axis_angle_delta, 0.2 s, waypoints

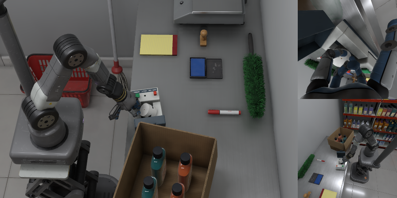R 347 163 67, 46 6 -88, -16 99 -1, 11, tips 0 -9 120, 97 0 107, 0 15 123, 17 0 79. Camera 517 -938 1757, -6 56 -82, 100 5 -4

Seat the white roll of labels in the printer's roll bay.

position: 0.5 0.1 -0.7; rotation: 0.98 -0.21 0.02 1.1; gripper: 1.1; thumb: 0.0 0.0 0.0; index: 0.1 0.0 -0.1; middle: 0.0 0.0 0.0; ring: 0.0 0.0 0.0
